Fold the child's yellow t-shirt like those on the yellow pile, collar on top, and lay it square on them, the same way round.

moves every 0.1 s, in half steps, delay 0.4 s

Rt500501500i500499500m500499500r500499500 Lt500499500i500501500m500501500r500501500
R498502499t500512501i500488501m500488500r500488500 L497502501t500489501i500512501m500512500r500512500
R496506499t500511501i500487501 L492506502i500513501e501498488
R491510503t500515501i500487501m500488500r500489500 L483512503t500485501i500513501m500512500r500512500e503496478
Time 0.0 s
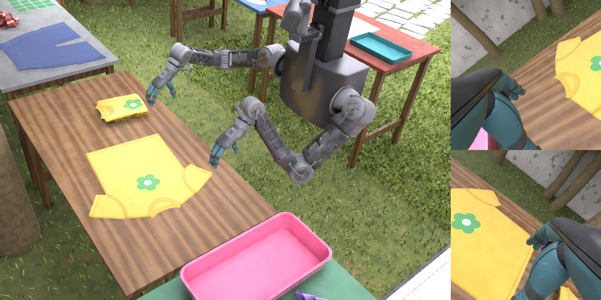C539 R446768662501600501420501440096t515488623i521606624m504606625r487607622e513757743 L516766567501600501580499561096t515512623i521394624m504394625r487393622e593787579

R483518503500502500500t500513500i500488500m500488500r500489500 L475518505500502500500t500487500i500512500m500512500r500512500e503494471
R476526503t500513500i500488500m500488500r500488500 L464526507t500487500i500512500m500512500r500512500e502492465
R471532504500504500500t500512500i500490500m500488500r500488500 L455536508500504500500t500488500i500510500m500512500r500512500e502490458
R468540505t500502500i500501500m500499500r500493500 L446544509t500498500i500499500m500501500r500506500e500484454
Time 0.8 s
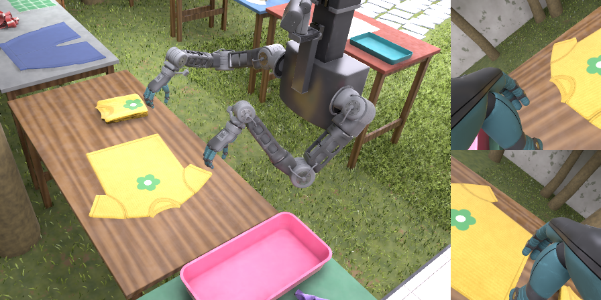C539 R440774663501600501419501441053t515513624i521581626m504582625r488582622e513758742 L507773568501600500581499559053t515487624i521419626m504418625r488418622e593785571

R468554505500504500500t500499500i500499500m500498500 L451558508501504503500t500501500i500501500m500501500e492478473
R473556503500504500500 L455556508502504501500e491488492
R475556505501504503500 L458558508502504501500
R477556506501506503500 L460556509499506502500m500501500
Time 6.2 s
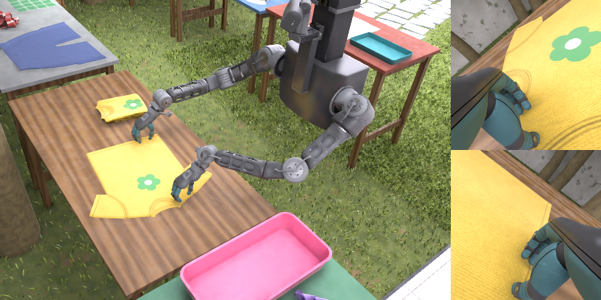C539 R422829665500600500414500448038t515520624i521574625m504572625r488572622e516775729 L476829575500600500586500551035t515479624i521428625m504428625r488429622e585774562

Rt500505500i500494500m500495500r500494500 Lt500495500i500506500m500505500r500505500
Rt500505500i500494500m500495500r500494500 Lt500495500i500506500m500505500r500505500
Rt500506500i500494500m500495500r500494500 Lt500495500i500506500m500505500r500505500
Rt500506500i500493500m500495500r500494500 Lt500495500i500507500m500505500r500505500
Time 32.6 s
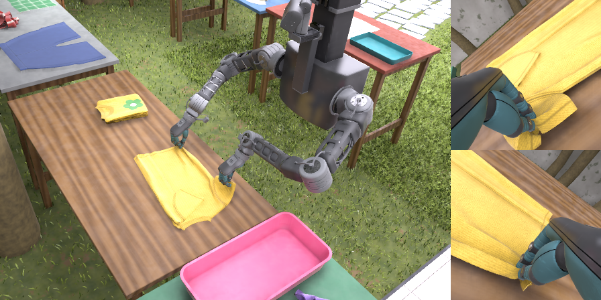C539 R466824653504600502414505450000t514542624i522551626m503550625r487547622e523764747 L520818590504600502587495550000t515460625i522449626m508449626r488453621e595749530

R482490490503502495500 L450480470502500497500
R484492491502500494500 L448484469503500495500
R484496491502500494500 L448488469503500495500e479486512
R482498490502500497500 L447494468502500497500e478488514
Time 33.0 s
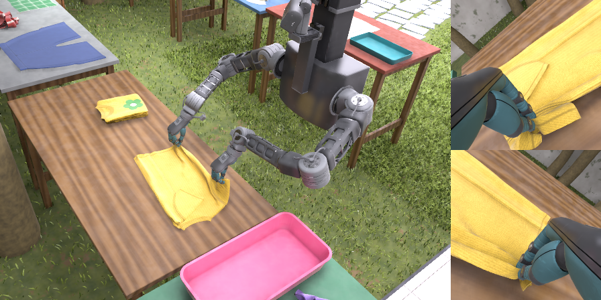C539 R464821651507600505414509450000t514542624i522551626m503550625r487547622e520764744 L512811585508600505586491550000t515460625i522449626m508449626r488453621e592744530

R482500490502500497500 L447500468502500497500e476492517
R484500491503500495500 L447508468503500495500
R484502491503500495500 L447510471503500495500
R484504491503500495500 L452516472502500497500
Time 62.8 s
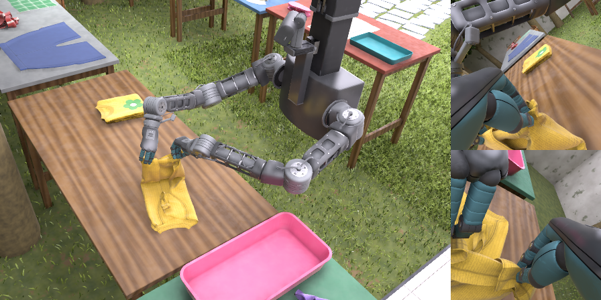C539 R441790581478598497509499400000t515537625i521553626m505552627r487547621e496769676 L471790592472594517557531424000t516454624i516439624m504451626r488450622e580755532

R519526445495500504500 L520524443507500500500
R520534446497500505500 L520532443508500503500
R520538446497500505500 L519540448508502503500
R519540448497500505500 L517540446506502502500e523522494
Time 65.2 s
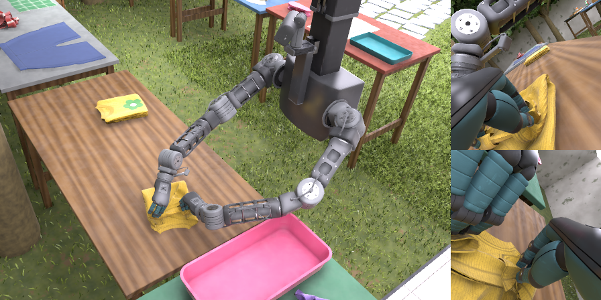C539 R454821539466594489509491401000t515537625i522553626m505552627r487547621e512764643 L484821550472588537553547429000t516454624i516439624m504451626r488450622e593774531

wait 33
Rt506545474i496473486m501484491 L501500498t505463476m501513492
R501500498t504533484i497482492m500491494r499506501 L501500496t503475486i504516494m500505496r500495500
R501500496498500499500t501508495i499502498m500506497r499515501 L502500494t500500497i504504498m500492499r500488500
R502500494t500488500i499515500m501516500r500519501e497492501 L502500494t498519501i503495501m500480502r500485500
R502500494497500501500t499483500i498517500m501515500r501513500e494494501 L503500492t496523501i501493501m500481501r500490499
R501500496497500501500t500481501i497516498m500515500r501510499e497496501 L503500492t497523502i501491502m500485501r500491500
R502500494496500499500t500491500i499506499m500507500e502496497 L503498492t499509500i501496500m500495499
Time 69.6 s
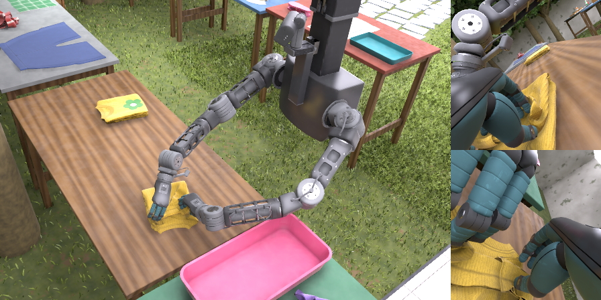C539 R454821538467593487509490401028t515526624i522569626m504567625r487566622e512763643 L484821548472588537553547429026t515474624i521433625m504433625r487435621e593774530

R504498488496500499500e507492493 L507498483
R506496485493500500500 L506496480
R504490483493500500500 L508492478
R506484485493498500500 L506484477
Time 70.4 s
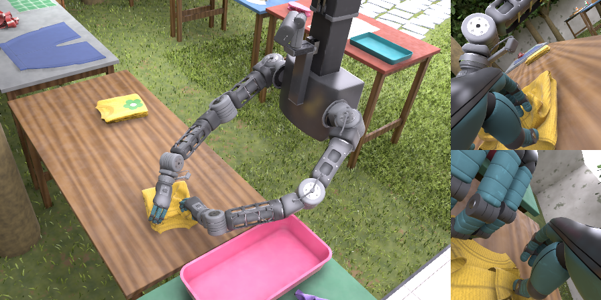C539 R456820533467592481508483402030t515524624i521569625m504569625r488569621e513761640 L486820542472588537553547429028t515475624i521432625m504432625r487431622e594773529

R519464501497500498500 L504460491
R519460501 L503460492
R516464501 L502464497e506482487
R513470502 L501472498
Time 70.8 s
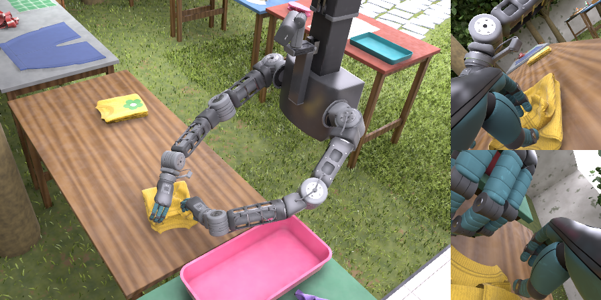C539 R457816530467592477509479403030t515524624i521569625m504569625r488569621e511760643 L488816538472588537553547429028t515475624i521432625m504432625r487431622e595770527

R508478503 L501480498
L499488502
R501496503
hold
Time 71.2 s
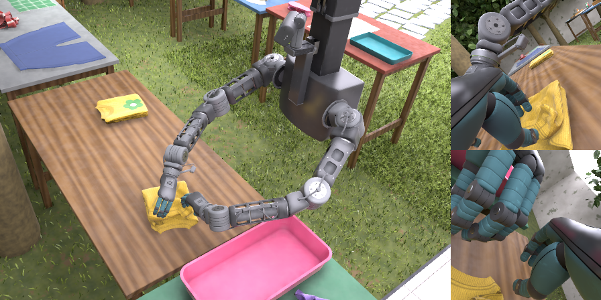C539 R461807530468591475508477403030t515524624i521569625m504569625r488569621e505758648 L488807537472588537553547429028t515475624i521432625m504432625r487431622e596768525

R500500500
hold
R499500502500502500500
R497498508501504498500
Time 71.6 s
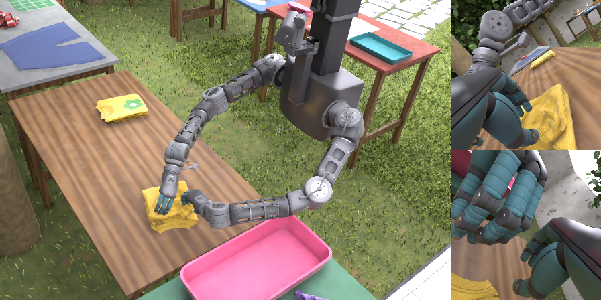C539 R462804531468591475508477403030t515524624i521569625m504569625r488569621e504757650 L488804536472588537553547429028t515475624i521432625m504432625r487431622e597766524

R494494515502510497500
R492492522502516494500
R490492529503522492500
R487492537504526491500
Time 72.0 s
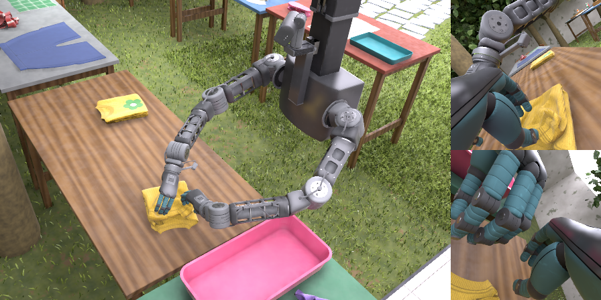C539 R462804531468591475508477403030t515524624i521569625m504569625r488569621e504757650 L488804536472588537553547429028t515475624i521432625m504432625r487431622e597766524

R485492543506532487500e480484530
R485492546506534487500
R484494547506536487500
R486498549507536486500
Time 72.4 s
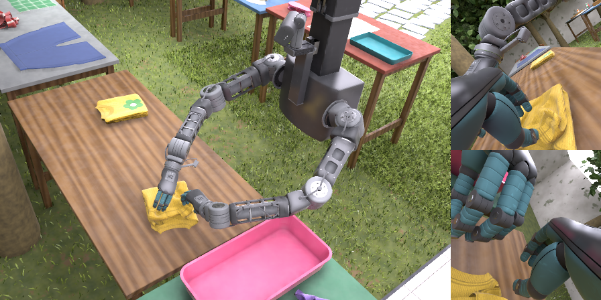C539 R461803534469593479499478403030t515524624i521569625m504569625r488569621e501757655 L488804536472588537553547429028t515475624i521432625m504432625r487431622e597766524

R487498547506536487500
R488498545505534486500
R489502548502536487500
R490506549499538487500
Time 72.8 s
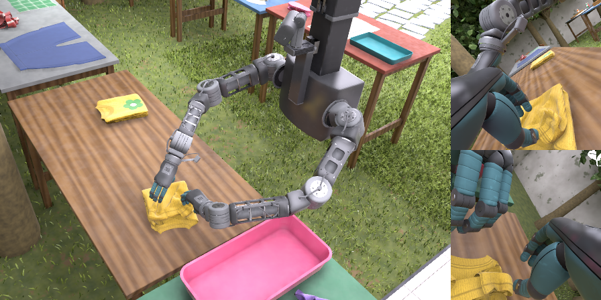C539 R458802545473596491472483405030t515524624i521569625m504569625r488569621e497754661 L488804536472588537553547429028t515475624i521432625m504432625r487431622e597766524

R492512550498538489500
R493516549496536488500e490504529
R493518549496536488500
R493518549499538487500
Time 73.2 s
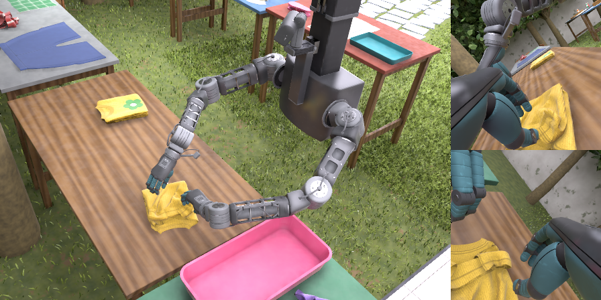C539 R456801555482598499448490415030t515524624i521569625m504569625r488569621e495754666 L488804536472588537553547429028t515475624i521432625m504432625r487431622e597766524

R497522544499536487500
R499522540498532489500
R499520533498526492500
R498514528499520494500
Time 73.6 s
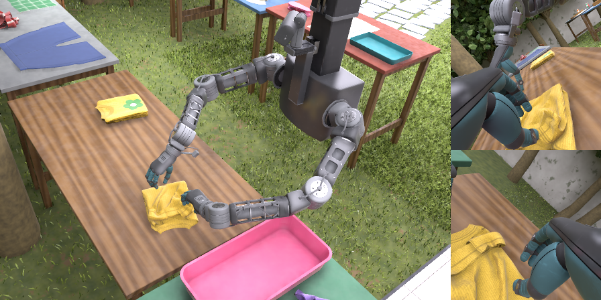C539 R454804565490599501427493432030t515524624i521569625m504569625r488569621e493756672 L488804536472588537553547429028t515475624i521432625m504432625r487431622e597766524

R499512519498514496500
R500508510499508497500
R499504504501504498500
hold
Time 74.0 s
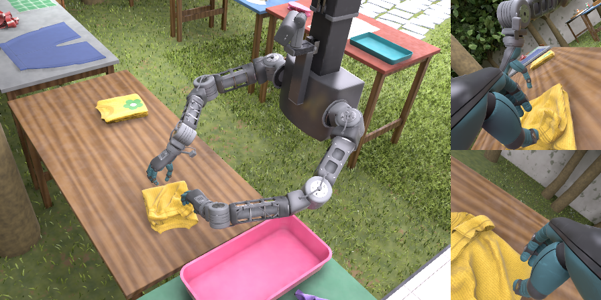C539 R454809574498600501413498451030t515524624i521569625m504569625r488569621e492758677 L488804536472588537553547429028t515475624i521432625m504432625r487431622e597766524

hold
hold
R502500501500498500500 L500500500500498500500t500507500i500493500m500493500r500493500
R503500499500494500500 L497498501500496500500t500518500i500482500m500482500r500483500
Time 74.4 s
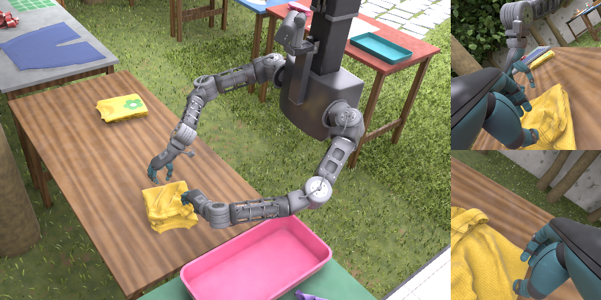C539 R454810577500600500409500458030t515524624i521569625m504569625r488569621e492760678 L488804536472588537553547429028t515475624i521432625m504432625r487431622e597766524

R503500499500490500500 L493494500499494497500t500529500i500471500m500473500r500472500
R502500501500486500500 L489492502498492496500t500526500i500474500m500475501r500476500
R502500501500482500500 L483490503496488495500t500520499m500480499r500483499
R504502501500478500500 L481490504495484494500r500490499
R507502500500472500500 L479488502495480494500i500496499
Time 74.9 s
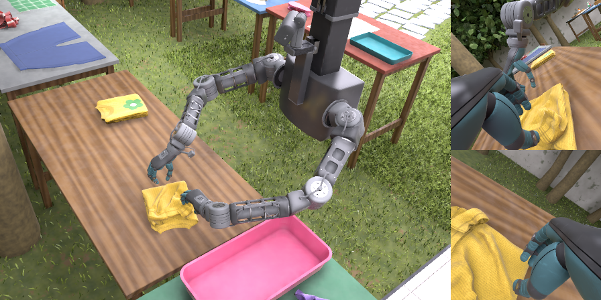C539 R454810577500600500410500456030t515524624i521569625m504569625r488569621e492759678 L488804536471588537554547430041t515481624i521425625m504425626r487425622e597766524

R504504501500468500500 L476486503494478491500
R504504501500466500500e495494518 L471486507492474490500
R504506501500466500500 L466486511492472490500r500499500
R504506501500466500500 L469488510492470490500
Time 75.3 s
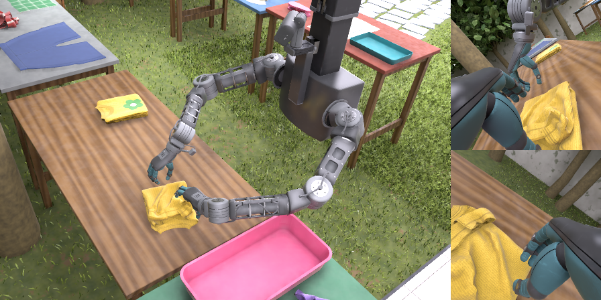C539 R455810577500600500416500445030t515524624i521569625m504569625r488569621e492760681 L485803537472590533561543434096t515509624i521399625m504397625r487399622e597765523

R504508501498466499500 L472490512492470490500
R506508499498466499500 L473492515491470489500e489462495
R504510501500466500500 L473494518491470489500e482458498
R502512501500466500500 L475496519494470488500e480458501
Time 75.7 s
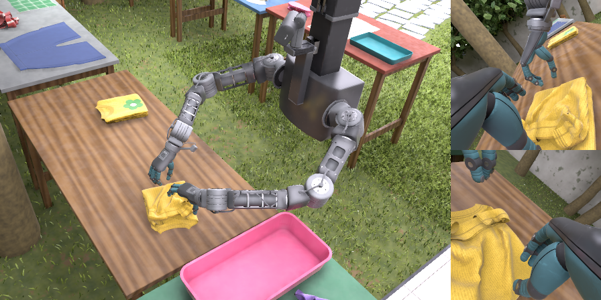C539 R456811577500600501431500427030t515524624i521569625m504569625r488569621e491759684 L479800538473594523575535444096t515510624i521396624m504395625r487396621e597761522

R502512501500464500500 L478498521494470488500
R502514501500464500500 L481500524495470489500
R501512498500466500500 L482502526498472492500
R500516500500472500500 L481506531500472493500
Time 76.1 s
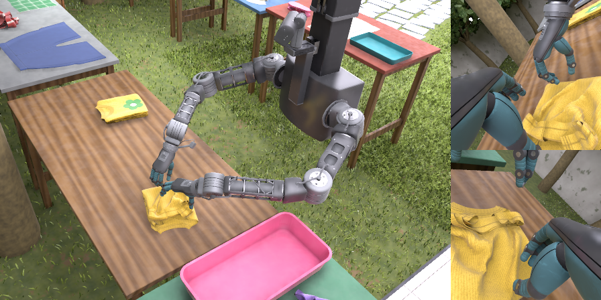C539 R457813577500600500451500413030t515524624i521569625m504569625r488569621e491760686 L473798540477597512588526459096t515510624i521396624m504395625r487395621e594754521

R500520500499480502500 L480510532500472490500
R500528500500486500500 L481512535500472490500
R500534500500488500500 L482514534498472492500
R500534500500490500500 L484514530498472492500
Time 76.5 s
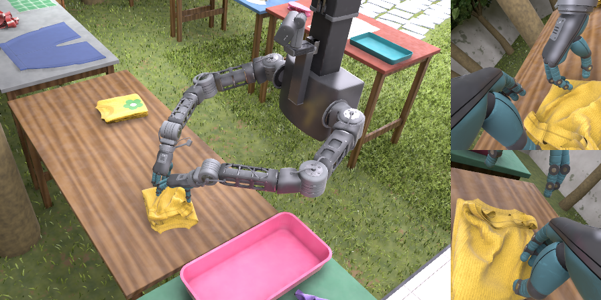C539 R458816577500600500474500403030t515524624i521569625m504569625r488569621e491761686 L470798545482598505596518477096t515510624i521396624m504395625r487395621e590747522

R500534500 L484514530498472492500
R500528500500496500500e503504492 L486518527501474491500
R500522500500496500500 L489520524501474491500
R497514501500496500500 L491522516500476493500
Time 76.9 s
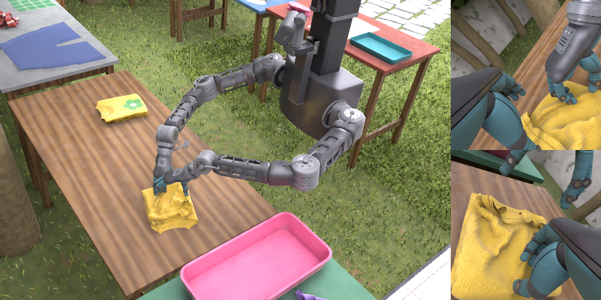C539 R458821577500600500486500401030t515524624i521569625m504569625r488569621e493764684 L466801552488599501599512497096t515510624i521396624m504395625r487395621e583745527

R500512500 L493524514499482494500e476502525
R501508503i500501501 L496530509501488496500e482504519
R501508503502500501500 L497530508501490496500
L498530506499492497500
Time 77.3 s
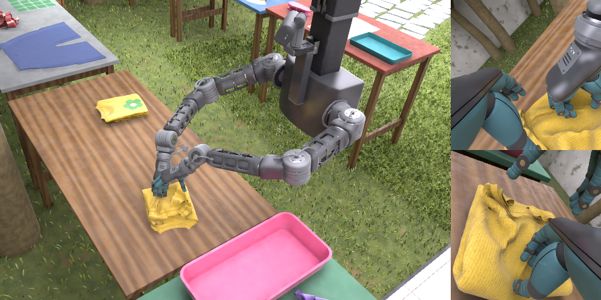C539 R458827577500600500490500400030t515524624i521569625m504569625r488569621e494765682 L463804557495600500599505516096t515510624i521396624m504395625r487395621e577744533

Ri501502501m500502501 L499526504499494497500
L501522503501494498500
Ri501503501 L502518501
L502512501500498500500
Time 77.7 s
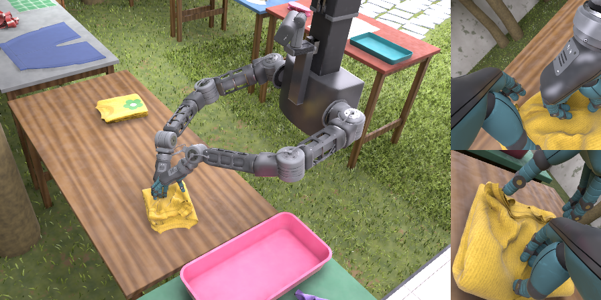C539 R457827576500600499491499400029t515524624i521568625m504568625r488569621e494766682 L462810560498600500597501526096t515510624i521396624m504395625r487395621e573745537

Ri500503500 L500508500
Rm499502501
hold
Ri500503501
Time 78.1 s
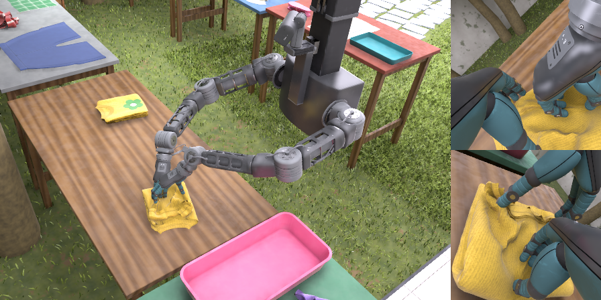C539 R457827576500600499491499400029t515524624i521568626m504569625r488569621e494766682 L462814560500600500595500530096t515510624i521396624m504395625r487395621e572748539

hold
Ri500504501
Rm500503501
hold
hold
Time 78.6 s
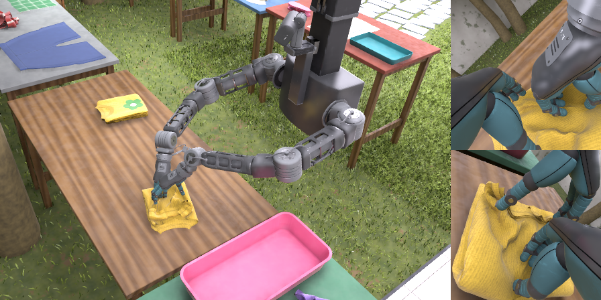C539 R457827576500600499492499400030t515524624i521569625m504569625r488569621e494766682 L462815560500600500595500530096t515510624i521396624m504395625r487395621e571748540

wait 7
Rm501502500
Ri500504500
hold
Rm500502501
hold
Rt500502500i500502501r500496500
Rt500507499i500498500m500499500
Rt501511498i500495500m500498500
Rt500508498r500498500
Rt500503500i500498500m500499500r500498500
Rt500499501m500499500r500497500
Rt500497501
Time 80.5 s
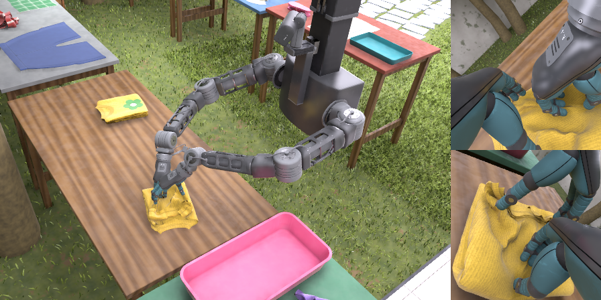C539 R457827576500600499491499400026t515528624i521569625m504569625r488566621e494766682 L462815560500600500595500530096t515510624i521396624m504395625r487395621e571748540

hold
Rr500499500
Rt500498500 L502502501
L502504501
L502508501
L502512501
Ri500500501 L502518501
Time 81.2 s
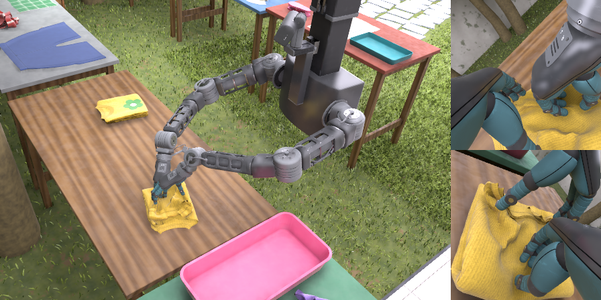C539 R457827576500600499491499400021t515531624i521567625m504567625r488563621e494766682 L462815560500600500595500530096t515510624i521396624m504395625r487395621e571748540

Rt500499501 L501524498
L502526497
L503524495
Rr500499500 L506522492
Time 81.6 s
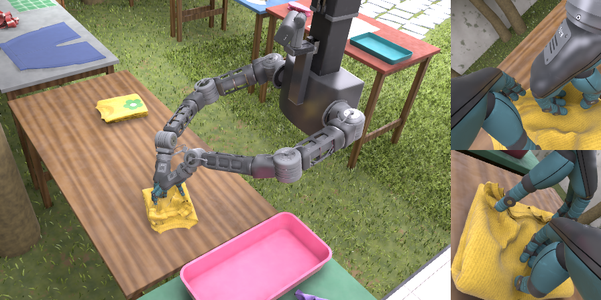C539 R457827576500600499492499400022t515530624i521567625m504567625r488562621e494766682 L462816560500600500595500530096t515510624i521396624m504395625r487395621e571749540

Rt500501500m500499501 L507522486
L509518480
Ri500499500r500499500 L510512475
Rm500499500 L508506474
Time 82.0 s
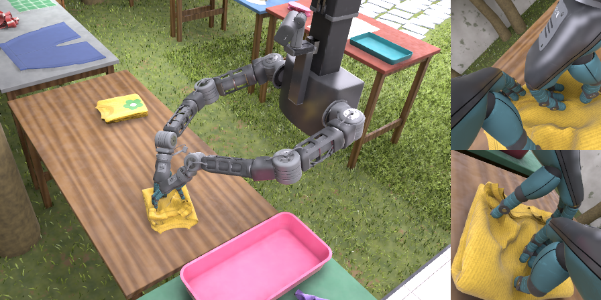C539 R457827576500600499492499400023t515529624i521566626m504567625r488562621e494766682 L462821559500600500595500530096t515510624i521396624m504395625r487395621e571751540

Rr500499500 L510504475e505494489
Rt500501500r500499500 L511502474
L512500472
Rm500499500 L512502472
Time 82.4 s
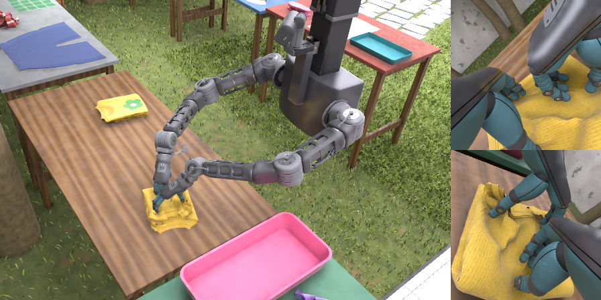C539 R457827576500600499492499400022t515530624i521566626m504566625r488562621e494766682 L464825555500600500595500530096t515510624i521396624m504395625r487395621e573753539

Ri500499500r500499500 L511502474
L511502474
L511502474
Rm500499500 L511502474
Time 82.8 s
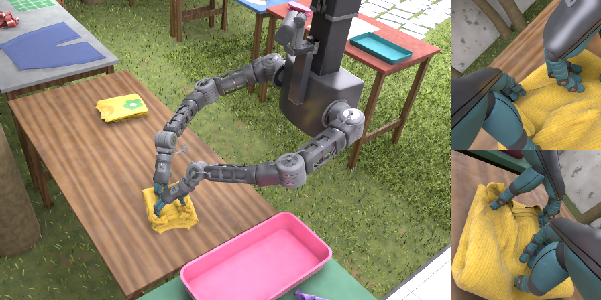C539 R457827576500600499492499400021t515530624i521566626m504566625r488561621e494766682 L466825550500600500595500530096t515510624i521396624m504395625r487395621e575752536

L511502474
L511500474
Ri500498500 L510500471t499500500
L510500471
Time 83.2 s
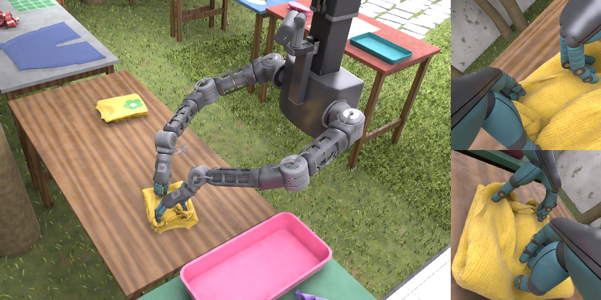C539 R457827576500600499492499400021t515530624i521566626m504565625r488560621e494766682 L467825544500600500595500530096t515510624i521396624m504395625r487395621e578752534

Rt500501500 L511502474
Rr500499500 L510500475
Rm500499500 L510494475m500500501
Ri500498499 L509488477
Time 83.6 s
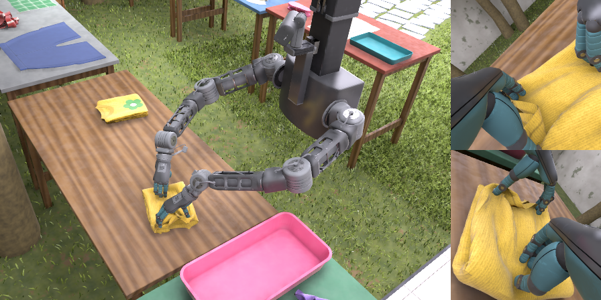C539 R457827576500600499492499400020t515531624i521566626m504565625r488560621e494766682 L469825538500600500595500530096t516511624i521396624m504395625r487395621e580753531

L509482480e508484488
L510482482
L509480487
L510480490m500500499
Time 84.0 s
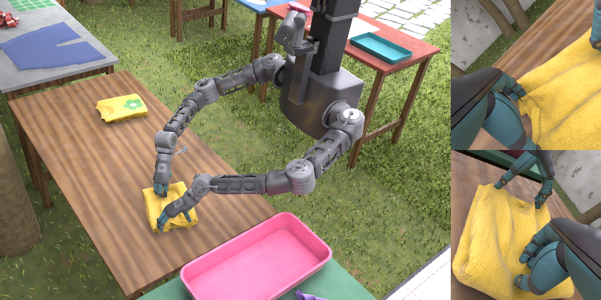C539 R457827576500600499492499400019t515531624i521566626m504565625r488559621e494766682 L471825533500600500595500530096t515511624i521396624m504395625r487395621e582753529

L508474488
L507474490
L506474492
L506478495
